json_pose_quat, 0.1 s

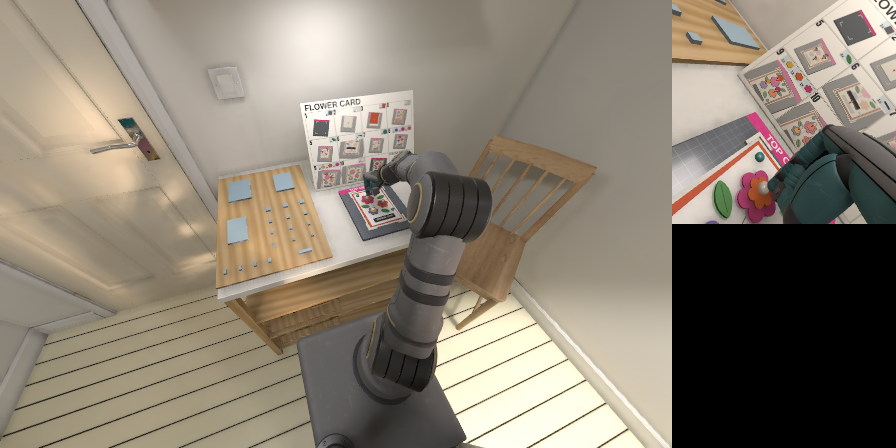R 538 -156 44, 5 1 -100, 98 19 5, 0, tips 18 37 68, 15 40 104, 5 37 62. Base. Head -18 50. Camera 13 135 578, 61 -20 -77, -31 -95 0
{"arm": {"position": [0.538, -0.156, 0.044], "rotation": [0.018, 0.637, 0.770, 0.020], "gripper": 0.000, "thumb": [0.018, 0.037, 0.068], "index": [0.015, 0.040, 0.104], "middle": [0.005, 0.037, 0.062]}, "base": [0.000, 0.000, 0.000], "head": [-0.313, 0.873]}

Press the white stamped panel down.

{"arm": {"position": [0.535, -0.157, 0.045]}, "head": [-0.311, 0.873]}
